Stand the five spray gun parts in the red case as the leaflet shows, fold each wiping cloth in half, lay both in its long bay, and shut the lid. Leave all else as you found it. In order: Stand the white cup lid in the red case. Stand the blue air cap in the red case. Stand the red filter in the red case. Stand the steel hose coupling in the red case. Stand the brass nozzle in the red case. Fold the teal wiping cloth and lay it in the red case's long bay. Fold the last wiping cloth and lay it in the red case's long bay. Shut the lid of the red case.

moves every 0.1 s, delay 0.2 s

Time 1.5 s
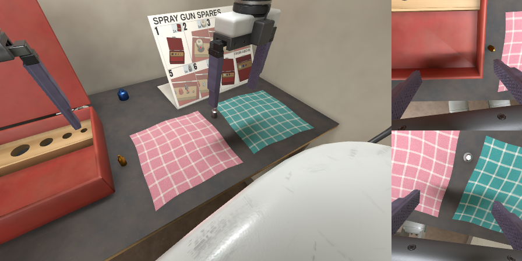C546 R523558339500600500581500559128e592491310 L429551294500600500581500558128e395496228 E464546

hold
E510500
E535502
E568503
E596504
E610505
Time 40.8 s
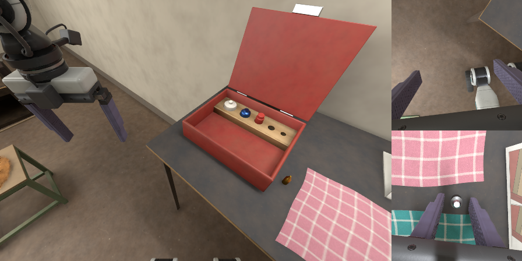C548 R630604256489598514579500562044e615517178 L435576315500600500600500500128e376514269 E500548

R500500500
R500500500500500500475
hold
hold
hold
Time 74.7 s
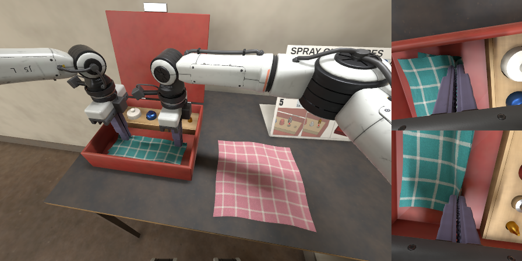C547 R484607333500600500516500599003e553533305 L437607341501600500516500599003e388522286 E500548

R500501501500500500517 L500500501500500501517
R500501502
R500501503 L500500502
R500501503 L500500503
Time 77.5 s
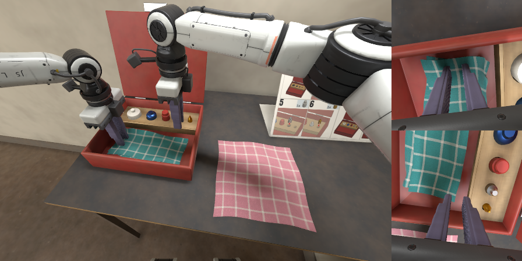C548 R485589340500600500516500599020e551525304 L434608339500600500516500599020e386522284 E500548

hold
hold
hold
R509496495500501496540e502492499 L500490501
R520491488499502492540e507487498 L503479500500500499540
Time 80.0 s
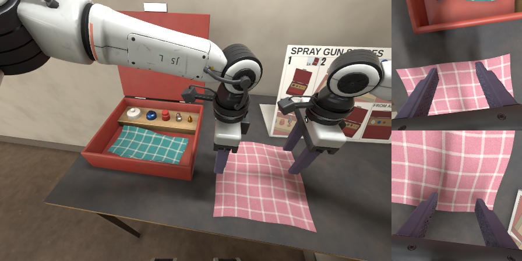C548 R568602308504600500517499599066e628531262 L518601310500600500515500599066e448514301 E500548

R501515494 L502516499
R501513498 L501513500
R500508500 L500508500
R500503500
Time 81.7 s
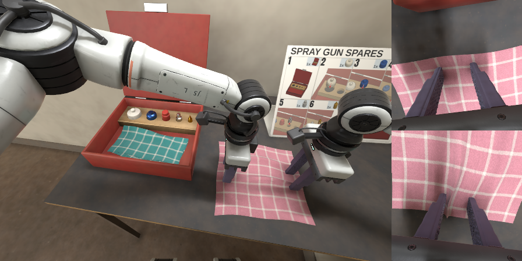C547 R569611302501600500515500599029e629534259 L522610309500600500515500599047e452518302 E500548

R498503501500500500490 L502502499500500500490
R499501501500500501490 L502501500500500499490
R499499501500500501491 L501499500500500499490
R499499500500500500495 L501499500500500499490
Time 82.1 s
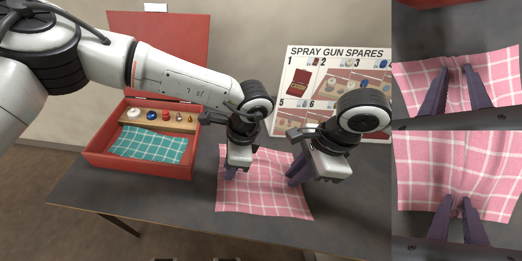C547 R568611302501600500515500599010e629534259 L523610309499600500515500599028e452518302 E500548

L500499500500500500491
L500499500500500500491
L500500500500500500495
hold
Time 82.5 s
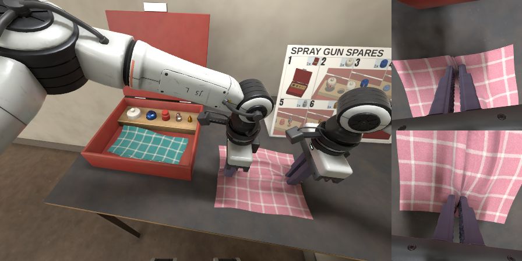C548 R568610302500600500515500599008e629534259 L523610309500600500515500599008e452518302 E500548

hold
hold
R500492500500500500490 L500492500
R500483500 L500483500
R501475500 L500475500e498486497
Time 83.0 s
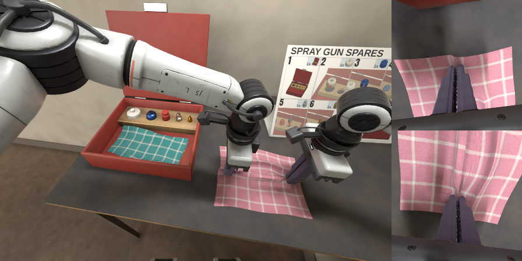C548 R568610302500600500515500599003e629534259 L523610309500600500515500599003e452518302 E500548

R501470500 L500470501e497483496
R500464500 L499464501e496481495
R500459500 L499458500499500500500e495480494
R501455500 L499455500
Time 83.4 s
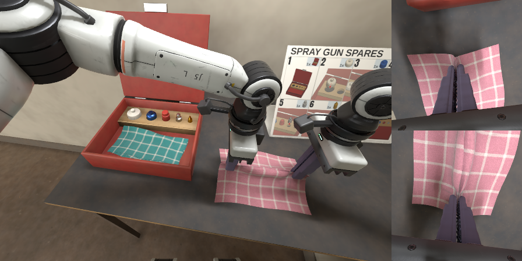C548 R568598302500600500515500599003e629530258 L523598309500600501515499599003e450511300 E500548

R501454499 L499454500
R500451500e497482502 L499451501
R498449500 L497449501
R489452501 L488452501
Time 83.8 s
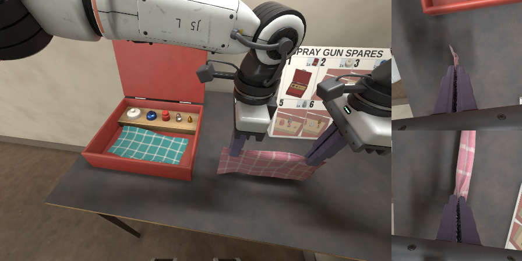C548 R569579302500600500515500599003e628523259 L522579309500600500515500599003e448502297 E500548

R477460503 L477460503
R466475505500500500500 L466475505
R459488506 L459488505
R457496506e473482527 L456496506e460497496
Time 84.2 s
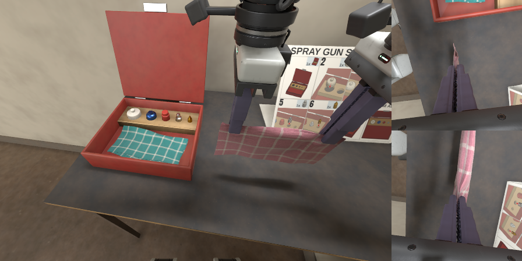C548 R562559303500600500515500599003e621514267 L516559310501600500515500599003e440495294 E500548

R456499505e472483525 L456499506
R456500505e470486525 L456500505
R456501506e468488524 L455500505
R456501506 L455501506
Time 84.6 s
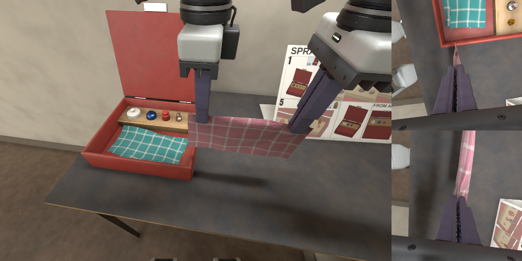C548 R545557305501600500515500599003e612508276 L499557312501600500515500599003e426495292 E500548

R455500506 L456501506
R456500506 L456500505
R456501506 L456500505
R456501505e461492514 L456500506
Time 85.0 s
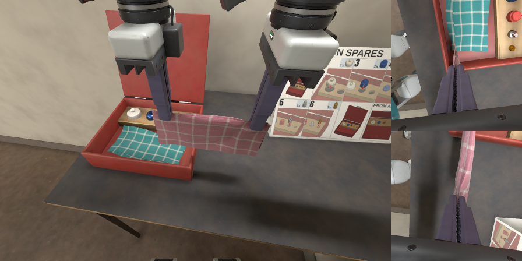C548 R526557307501600500515500599003e597503287 L480557314501600500515500599003e409497289 E500548

R456500506e460492511 L456500506
R456500506e459494509 L456500505500501501500
R456500506 L455500505
R456500506 L456500505500500501500e475508481
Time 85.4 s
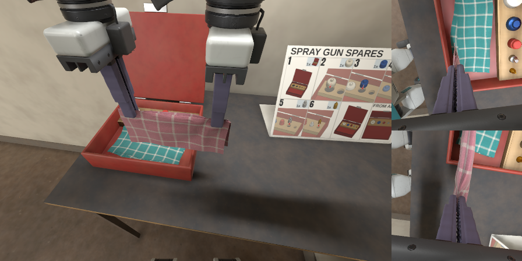C548 R504557310500600500515500599003e574500294 L458557317501600500515500599003e391503281 E500548

R457500506 L457500505e478507481
R464500505 L464500505
R473500504 L472500504
R486500502 L485500502
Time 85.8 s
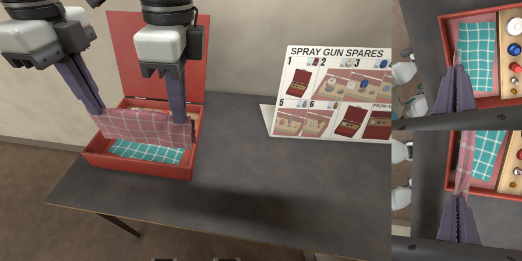C548 R485557312501600500515500599003e556500296 L439557319500600500516500599003e382507273 E500548

R496500501
hold
R501500500500501500500
hold
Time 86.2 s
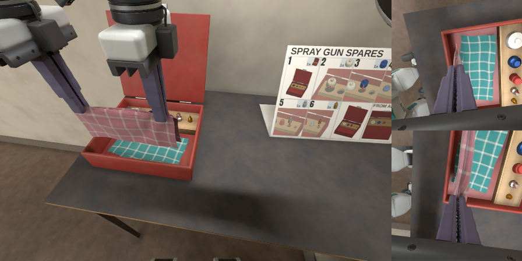C548 R480557313500600500515500599003e552500296 L434557320500600500516500599003e380508271 E500548

hold
hold
hold
R500511500 L500510500
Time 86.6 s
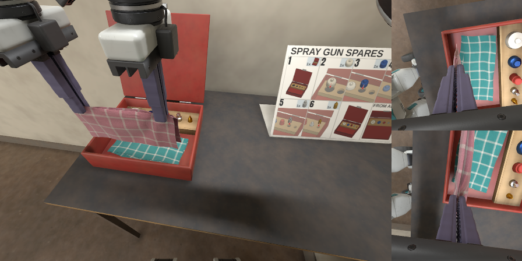C548 R480557313500600500516500599003e553500296 L434557320500600500516500599003e380508271 E500548

R500522500 L500522500
R499533499e502512506 L499533498
R499538496e503512506 L499538496500500499500
R500538494e503514506 L499538495
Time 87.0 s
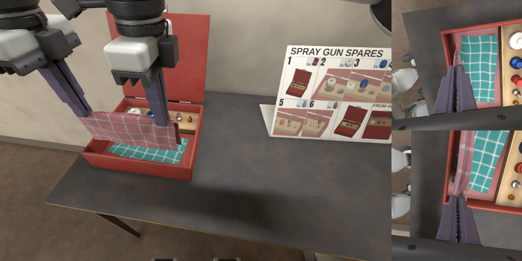C548 R480564313500600500516500599003e553503298 L434564320499600500515500599003e378511271 E500548

R500534496e502514506 L499535496
R501529502e501513505 L500529502
R501525507e500514505 L501525508
R503523513e501513504 L502522513
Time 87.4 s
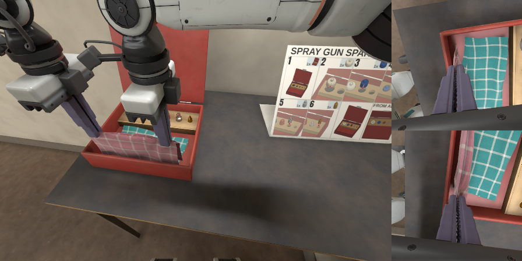C548 R480580311500600500516500599003e554509300 L434580318500600500516500599003e376517271 E500548

R503521516e499512504 L502521515
R503519517e500511503 L502520517
R503519517 L502519518
R504519518 L502518518
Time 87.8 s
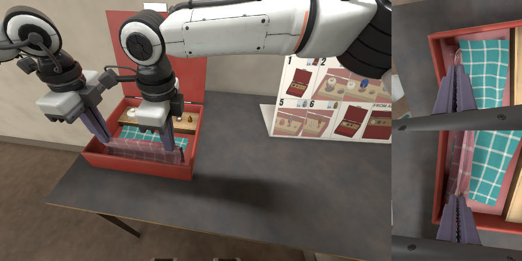C548 R481589317500600500516500599003e554515302 L434589324500600499515501599003e378520275 E500548

R504518518 L502518518
R503517517 L502517517
R503516516 L501516516
R503514515 L501514515
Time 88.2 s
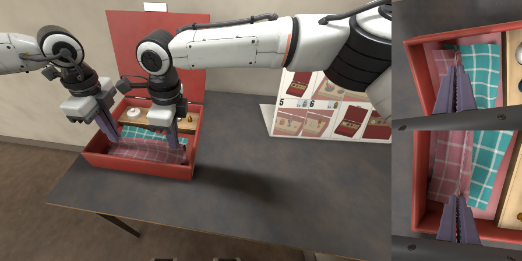C548 R482597325500600500516500599003e553520303 L436597332501600499516501599003e382523280 E500548

R503513514 L501513514
R503513513 L501512514
R503511512 L501511512e508502508
R503507507 L500507507e505498504
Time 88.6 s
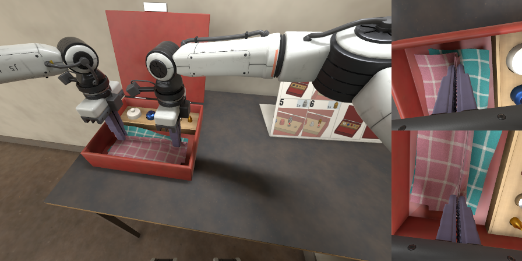C548 R483603331500600500516500599003e552525304 L437603338501600499516500599003e386526285 E500548

R502502503 Le502500502
hold
hold
R501500500500500500517 L499501500500500501517
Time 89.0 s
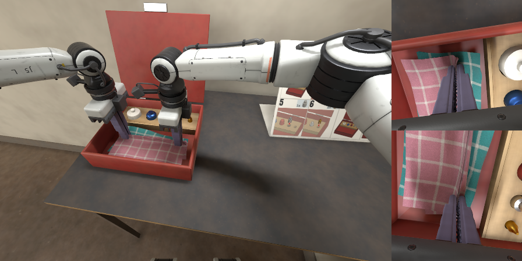C548 R484606334500600500516500599003e552526304 L437606341501600500516500599003e387526286 E500548

R501500501
R501500502 L499501501
R501499502500500499500 L499501502
R501499505 L501500505
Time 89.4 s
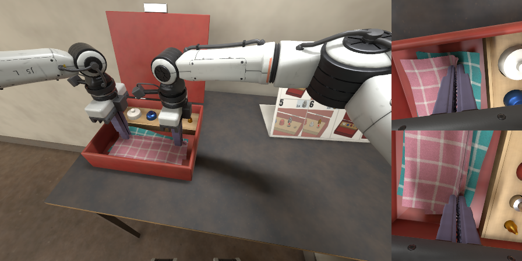C548 R484606334499600500516500599003e552527304 L437606341500600500516500599016e388526286 E500548

R501500509 L502499509
R501500511 L502499511
R502500511 L502500511
R501500507 L501500507
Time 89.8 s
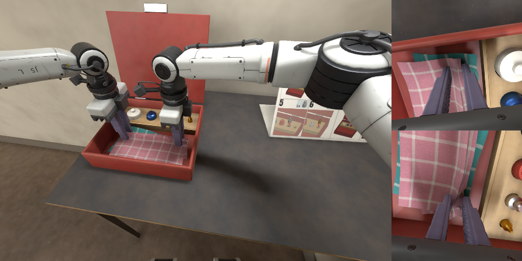C548 R484606337500600500516500599020e551527304 L437606344500600500516500599020e390526288 E500548

hold
hold
hold
hold
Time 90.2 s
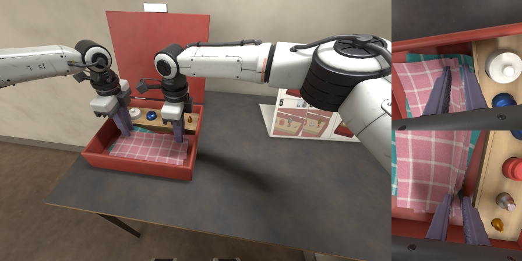C548 R485606339500600500516500599020e550528304 L438606347500600500516500599020e391526289 E500548

R500488500 L500492500
R500478496e503485498 L500485500
R497482481e506483498 L500480500
R495494467e509490499 L500480500
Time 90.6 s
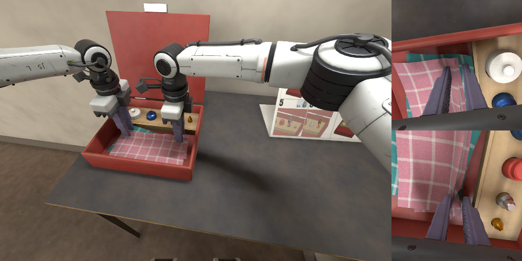C548 R485604339500600500516500599020e550527304 L438605346500600500516500599020e391526289 E500548

R496505470e507497500 L500479500
R498513481e504501500 L500480500
R499518491 L500480500
R499518498 L500480500
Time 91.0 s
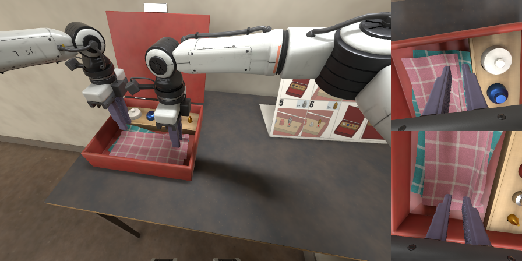C548 R483601328500600501516499599020e553522304 L438595347500600500516500599020e391522288 E500548

R501511503 L500481500
R502504506 L500483500
R503500508 L500490500
R502500508
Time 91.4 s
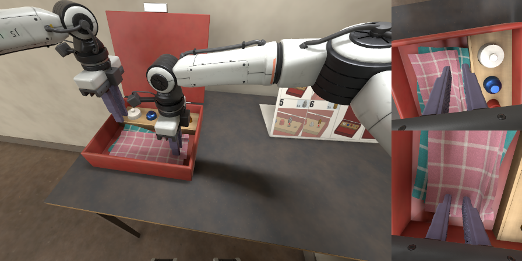C548 R483607327500600500516500599020e553525304 L438586347500600500516500599020e391518287 E500548

R502500508
R502500507 L500500500
R502500505
hold
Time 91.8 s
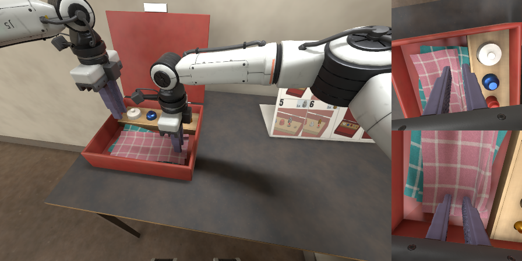C548 R484607330500600500516500599020e553526304 L438585347500600500516500599020e391518287 E500548

hold
hold
R500489500 L503492504501505502500
R501477500 L505484508501511505540
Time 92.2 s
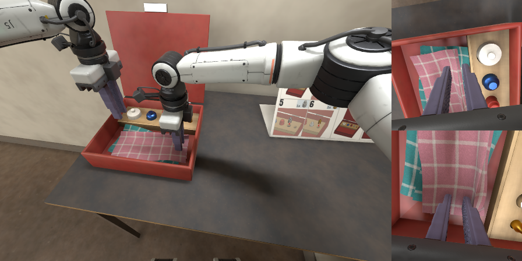C548 R485607332500600500516500599020e553526304 L438585347500600500516500599020e391518287 E500548

R505465500 L508477511502514507540
R512458500e515476495 L508476513502515508540
R524459499e526475494 L508474514503516508540
R536466497e536480493 L509474514504517508540
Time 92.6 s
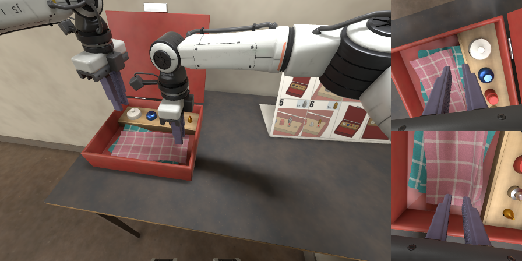C548 R486596332500600500516500599020e555522304 L440577350493600503531500595020e396515290 E500548

R546477496e544487492 L510474514504517507540e518484503
R550485496e547492490 L510475514504517507526
R552489496e547496488 L509474515505516507500
R552491495e546498485 L509474515506516506500
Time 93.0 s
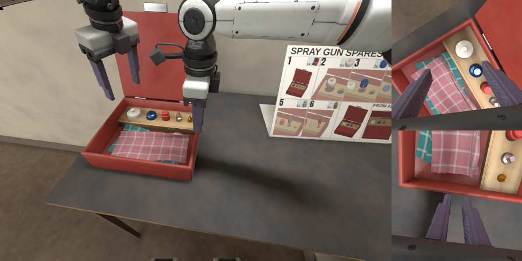C548 R506582330500600501516499599020e574512300 L444565357482598512557500582094e407507293 E500548

R552492495e544498482 L510474515506516506500
R549492495e539499481 L510474515506517506500
R540493496e530501484 L510474515507517506500
R528495498e521502488 L510474515507516505500
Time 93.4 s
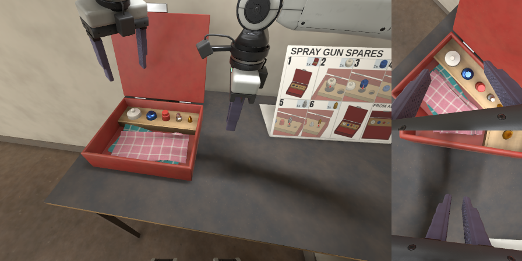C548 R525579328500600501516500599020e590511294 L448555363478595524573500568094e411503293 E500548

R514498499e510501494 L511474515507516504500
Re502499498 L512474516507516504500
L512474515508517503500
L512474515508517503500
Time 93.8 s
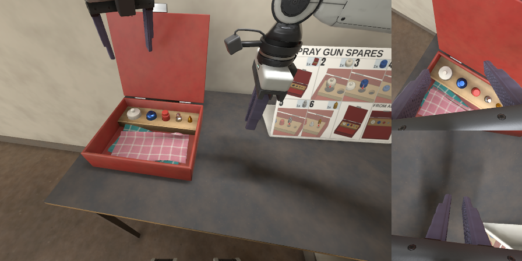C548 R535577327500600500516500599020e600512288 L453543369479590539588500547094e414499292 E500548

R500500500 L512473515508516503500
L513473515508516502500
L513473515509516501500
L513473515509516501500
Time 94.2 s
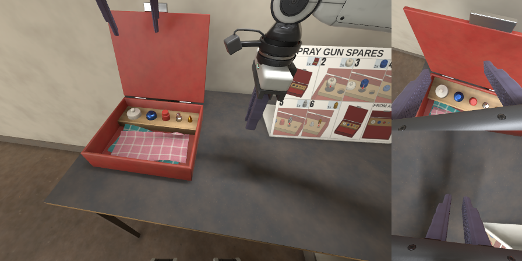C548 R535577327500600500516500599020e600512288 L459530377488583555598500521094e415495290 E500548

L513473515509517501500
L513474514508517500500
L512476512507515499500
L511480510506512499500
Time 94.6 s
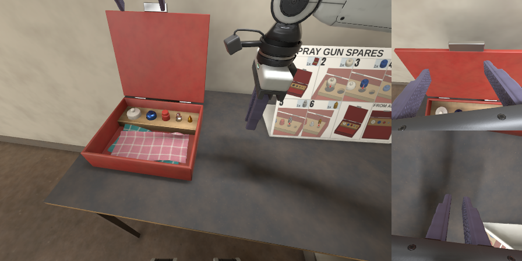C548 R535577327500600500516500599020e600512288 L465518383503575566600500496094e413495289 E500548

L506489506504506500500
L502497502502502500500
hold
hold
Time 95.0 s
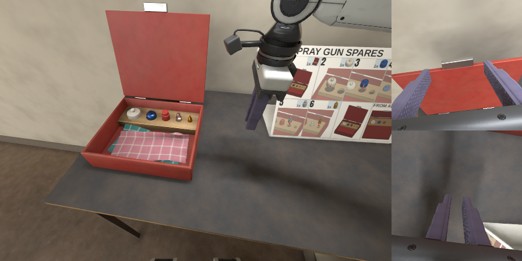C548 R535577327500600500516500599020e600512288 L468513386511571570599500485094e413495289 E500548

L501507507500500500494
L502513513
L503518517
L503519518
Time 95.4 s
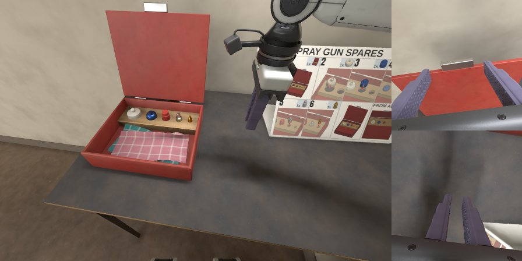C548 R535577327500600500516500599020e600512288 L468516388511571570599500484094e414497290 E500548

L503518517
L503514514
L502508508
hold
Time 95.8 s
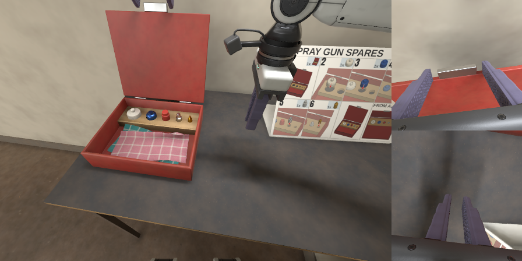C548 R535577327500600500516500599020e600511288 L469523395511571570599500484088e417501294 E500548

hold
L499500500500500500476
hold
hold
hold
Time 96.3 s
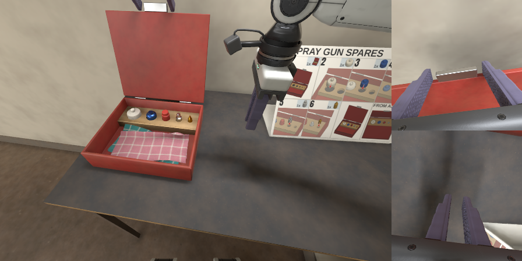C548 R535577327500600500516500599020e600512288 L469524396511571570599500484088e417501294 E500548

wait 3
L500500500500499500492
hold
hold
L498497489498499500500
L496495476496499500500
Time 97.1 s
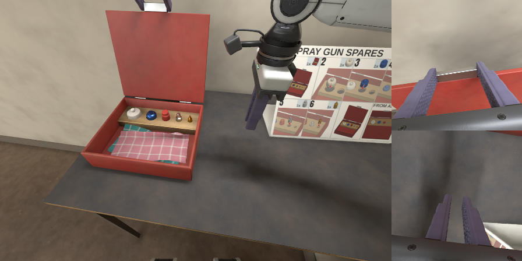C548 R535577327500600500516500599020e600512288 L469524396511571570599500484070e417501294 E500548

L494494460493500501500
L492495449490500501500
L492499444489500501500e479487483
L491504444489500502500
